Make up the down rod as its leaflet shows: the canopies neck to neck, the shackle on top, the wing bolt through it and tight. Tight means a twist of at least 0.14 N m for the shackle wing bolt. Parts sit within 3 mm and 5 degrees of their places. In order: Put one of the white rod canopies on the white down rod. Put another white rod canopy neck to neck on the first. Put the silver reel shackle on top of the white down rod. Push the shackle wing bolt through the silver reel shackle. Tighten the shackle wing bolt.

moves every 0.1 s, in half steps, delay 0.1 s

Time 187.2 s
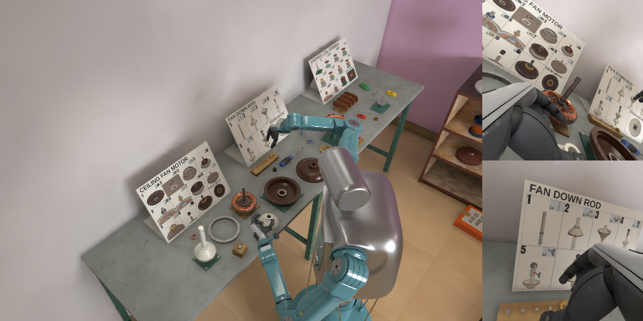C545 R529822609468594485473506596030t515515624i515578626m506544575e622794594 L518852511543520588590501456035t515487624i515419626m506457574e542846389

R505500508501502498500
L500500500
hold
L501500503t500498500i500502500
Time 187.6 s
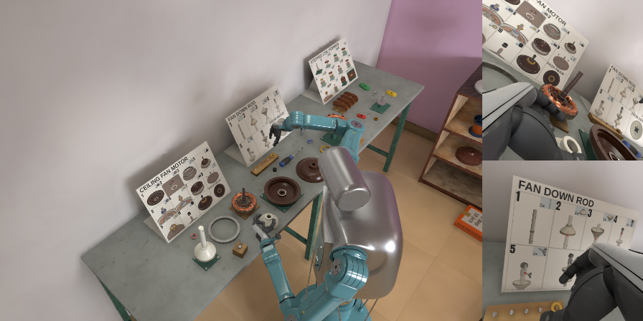C545 R531822613469594486475506597030t515515624i515578626m506544575e624794593 L519854513542517589591500458035t515487624i515419626m506457574e545848392

L504508509t500495500i500504500m500500499
L507518516t500497500i500502500m500499500
L509520520t500497500i500503500m500500499
L507518519t501491499i501509499m500500498
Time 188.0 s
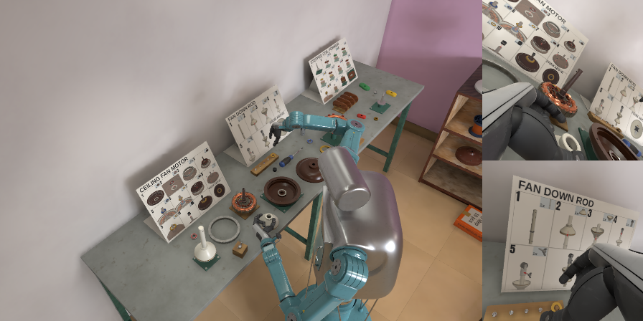C545 R531822613469594486475505597030t515515624i515578626m506544575e624794593 L520856515542517589591500458030t515484624i515422626m506456574e545849393

L506516513t500498500i500503500m500501500
L504512509t500493499i500507499m500500499
L503506507t500498500i500503500m500500501
L502504504t500497500i500504500
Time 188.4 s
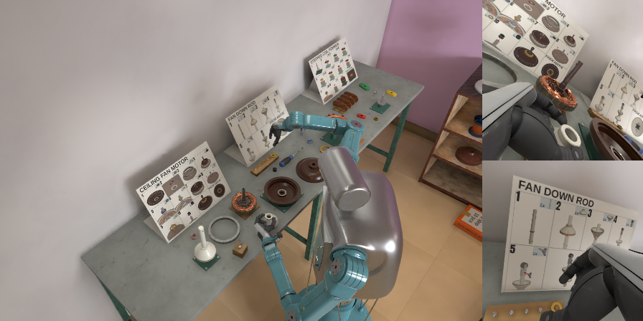C545 R531822612469594486475505597030t515515624i515578626m506544575e624794593 L521859518542517589591500458023t515479624i515427625m506457573e546850396

Lt500501500i500500501
Lt500494499i501507499m500500499
Lt501486497i502514496m500500497
Lt501482496i502518495
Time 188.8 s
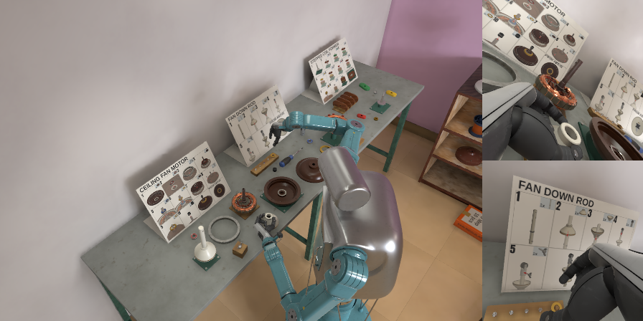C545 R531822612469594486475505597030t515515624i515578626m506544575e624794593 L522860518542517589591500458020t515478624i515429626m506457573e546850397

Lm500500497
Lt501481495i502517495m500500497
L500494500m500500497
L500486500m500500497
